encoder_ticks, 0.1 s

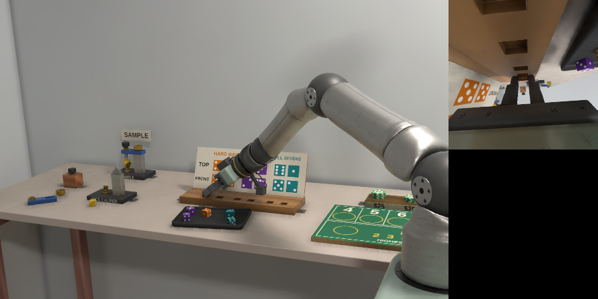R joints 43 68 1 59 76 32 77, 722 -452 838, 80 0 -60, 0 100 0, 17. Torso joints 499. Base. Camera -42 1052 1374, 41 -88 -24, -91 -41 -5
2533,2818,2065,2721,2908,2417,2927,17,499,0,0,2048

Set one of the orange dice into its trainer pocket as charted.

2532,2818,2065,2721,2908,2416,2927,0,499,0,0,2048
